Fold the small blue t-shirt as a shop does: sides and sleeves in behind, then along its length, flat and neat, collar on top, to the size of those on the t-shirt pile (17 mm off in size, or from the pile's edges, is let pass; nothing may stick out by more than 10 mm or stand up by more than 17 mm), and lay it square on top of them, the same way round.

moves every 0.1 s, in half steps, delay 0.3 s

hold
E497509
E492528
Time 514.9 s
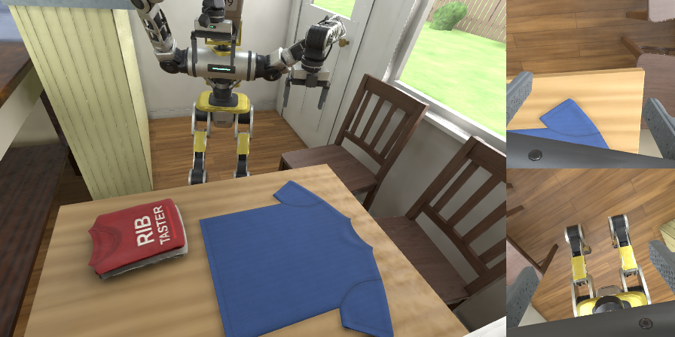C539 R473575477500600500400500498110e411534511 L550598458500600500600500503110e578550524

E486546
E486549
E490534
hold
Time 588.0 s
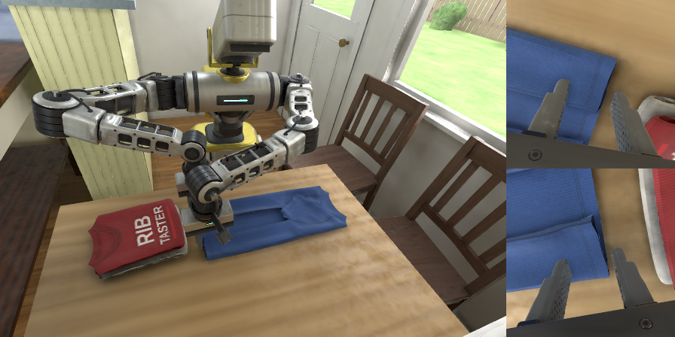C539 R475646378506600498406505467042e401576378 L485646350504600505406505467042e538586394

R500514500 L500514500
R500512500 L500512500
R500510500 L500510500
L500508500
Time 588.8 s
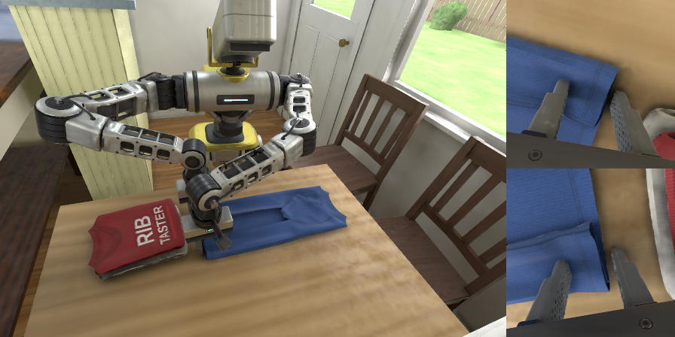C539 R475652378506600498406505467041e402579377 L484652350504600505406505467042e537588394

R501506502500500502494 L504506501501500502495
R504506501 L506506501
R504506501500500500496 L504508501500500500496
R504506501 L506508501500500500500
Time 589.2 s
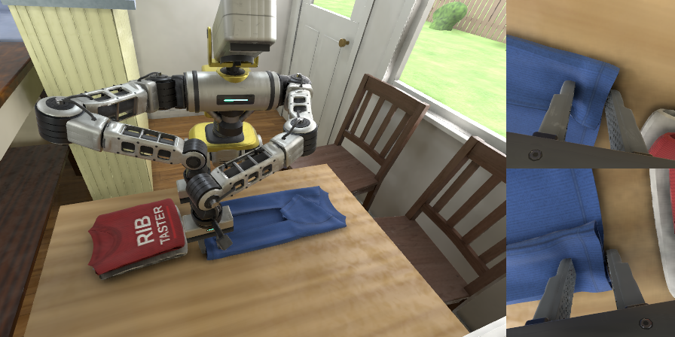C539 R475652378506600498406506467033e402579377 L485652350505600505406506467032e537588394

R503506503501500502495 L506506501500500500495
R505506503 L506506501
R504506501500500500495 L506508501502500500495
R504506501500500500500
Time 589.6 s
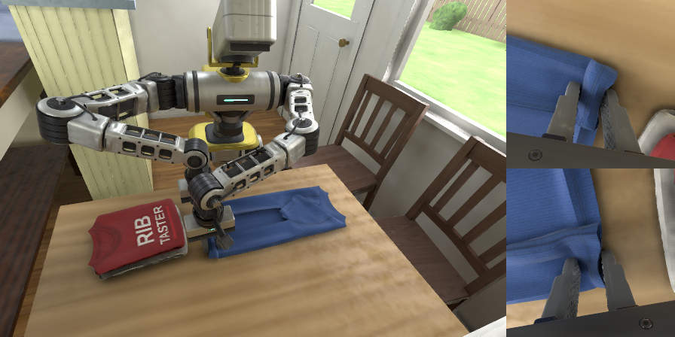C539 R476652378507600498406506467023e403579377 L486652350504600505406505467023e539588393

R504506501500500500496 L506508501500500500496
R504506501 L508508502
R503506503500500500497 L508508502500500500496
R505508503 L508508502
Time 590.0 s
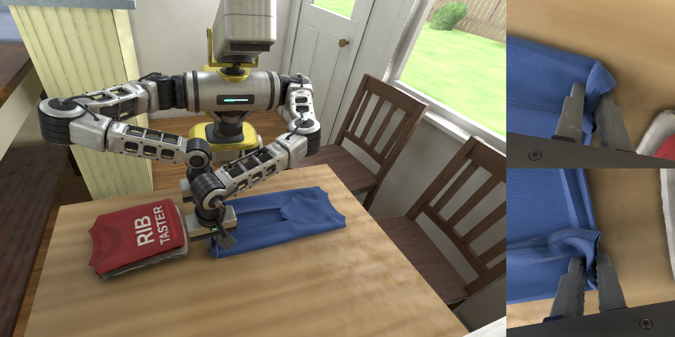C539 R477652379507600498406506467013e404579376 L487652351504600505406505468014e540588393

R503508503501500502500 L508508502
R503508503 L508508502
R503508503 L508508502
hold
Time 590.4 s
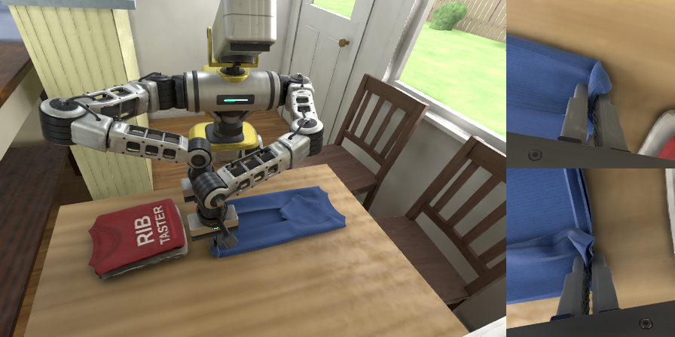C539 R478652379507600498406506467005e405578376 L488652351504600504405505468008e541588393

hold
hold
hold
hold
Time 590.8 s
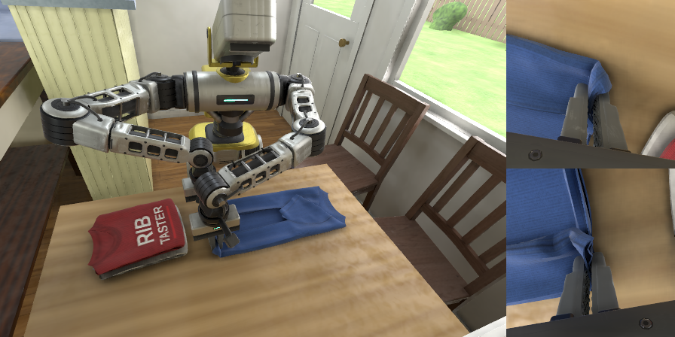C539 R479652379506600498406505467005e406578375 L488651351504600504406505468007e543588393

R503492503501500502500 L504492501501500502500
R505476503501500504500e513478499 L508476502501500504500
R508466502499500504500 L510466502499500506500
R509462504497500503500 L509460504497500505500
R511460505499500506500 L511460505499498506500
R515460506499500506500 L516460504499498506500e526474502
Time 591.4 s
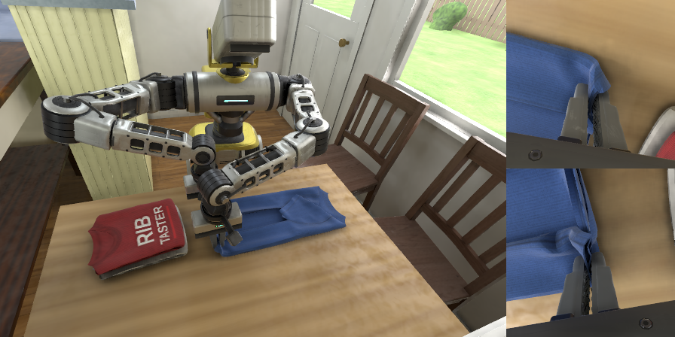C539 R479648380504600498406503467005e407576375 L489648352502600504405503468007e544587393

R519460507499500506500 L519460505499500506500e532470505
R521458507 L521458507499500506500e536478506
R525456508499500504500 L522458509499500506500e539480509
R527456508499500506500 L526456510499500506500
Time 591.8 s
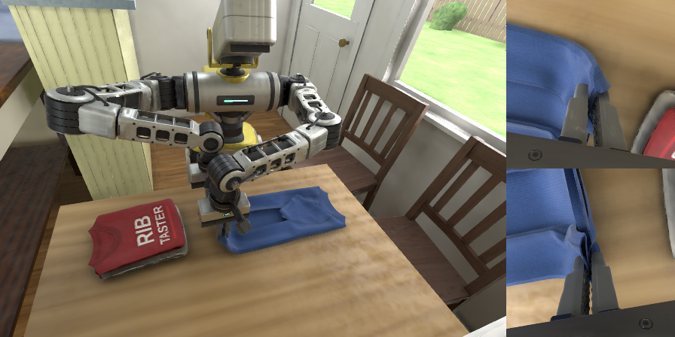C539 R482640381501600496406499467005e411571375 L492640352497600503406498467007e551582394

R530458511499500506500 L530456511499500506500
R532458512499500504500 L533458510499500506500
R534460512499500504500 L534462512499500504500
R538462513497500505500 L538462513499500504500
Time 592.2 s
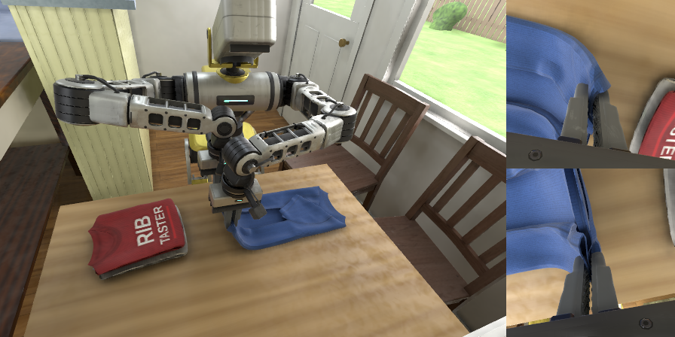C539 R488630382497600495406496467005e418565374 L497630355493600501406494467007e559577396

R540466515 L540464513497500505500
R541468516499500504500e552472508 L542466514499500506500
R542470514499500504500 L542468514499500506500
R544472514499500506500 L544472514499500506500
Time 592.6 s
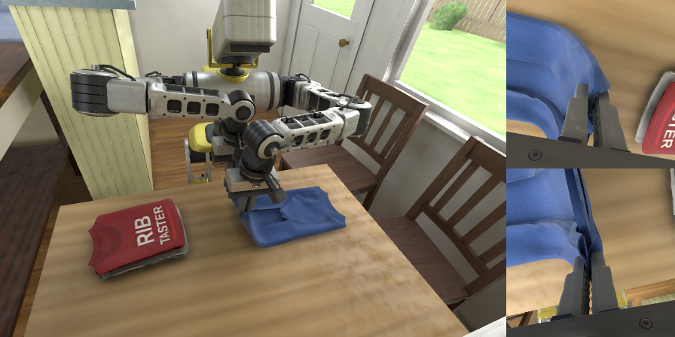C539 R495622385494600494406492467005e427560374 L505622357489599500406490467007e568574399

R544476514499500506500 L544476514499500506500
R544478514499500504500 L542480514499500506500e545494529
R542482514497500503500 L541482516499500506500
R541486516497500503500 L541486516499500506500
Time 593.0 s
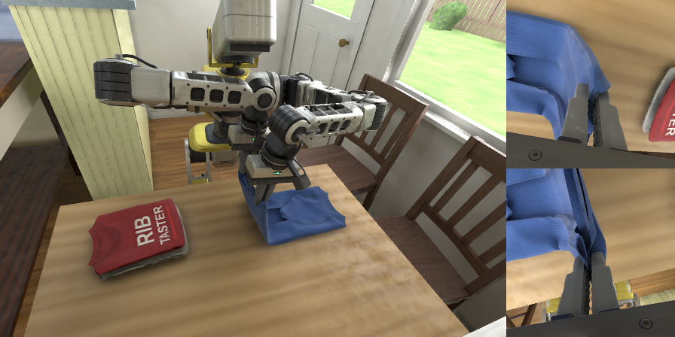C539 R505615389490599493406488468005e439554376 L514615360485599498407485467007e579572404

R540490513499500504500 L540488513499500506500
R538492513499500504500 L538492513499500506500
R536494513499500506500 L536496513499500504500
R534496512497500505500 L534498512499500504500
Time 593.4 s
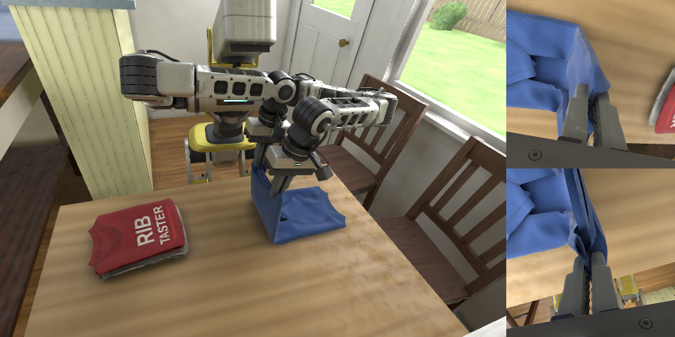C539 R514611392487599491407485468005e450552379 L524611364480598497408480467007e588572410

R532498512497500503500 L532498512499500506500
R528500511499502504500 L529500509499498506500
R517500506 L517500506
L506500501
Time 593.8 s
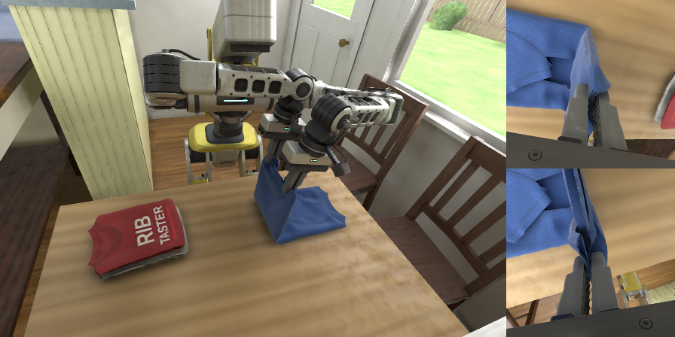C539 R521610394483598490407481468005e460552382 L531610366477597496408476468007e595574415

hold
hold
hold
hold
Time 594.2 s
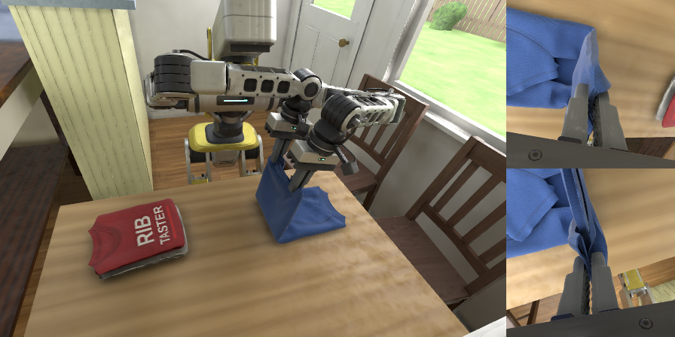C539 R524610395481598490407479469005e465552384 L534610367475597495409474467007e599575419

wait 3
L498500500 B500500501
R498500500 B500500503
L497500497500502500500 B500500505
R497500497 L495500497 B500500507
R495500497500502500500 L493500496500502500500 B500500509
R493500496500504500500 L491500496498502501500 B500500512
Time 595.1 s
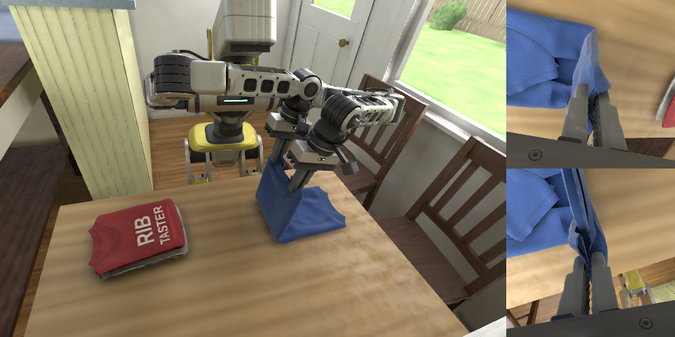C539 R525610395482598490407479468005e465552384 L535610367475597495409475467007e599575419

R493500496500504500500 L489500495498504501500e493494494 B500500514
R491500495500504500500 L487500494500504500500e490492491 B500500516
R487500494500506500500 L482498491500504500500e485494486 B500500517
R484500491500506500500 L480500490500506500500 B500500519
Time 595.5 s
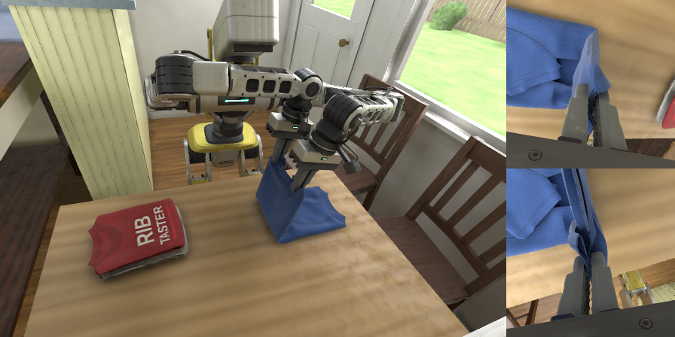C539 R526610396482598490408480467005e466552383 L536610368474596494410474466007e599575421

R484500491500506500500e484492497 L478500489500508500500 B500500521
R482500490499506502500 L476500488500508500500 B500500522
R480500491499508502500 L473500487500506500500 B500500522
R478500490500508500500 L471500485500508500500 B500500523
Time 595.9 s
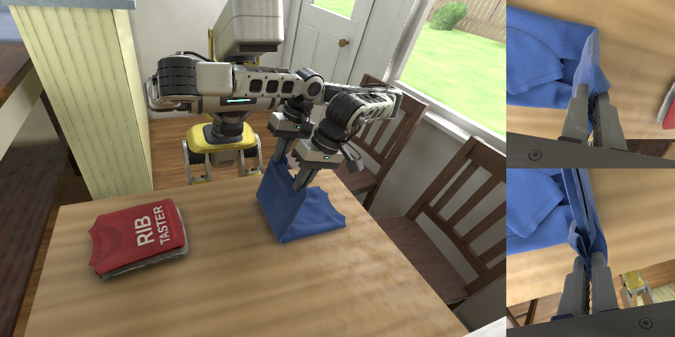C539 R527610396482598490408480466005e468552381 L537610369475597494410474465007e598574424

R479500488500508500500 L469500486500508500500 B500500524
R479500487500510500500 L469500486500508500500 B500500524
R479500489500510500500 L469500485500508500500 B500500524
R477500488500508500500 L470500484500510500500 B500500523
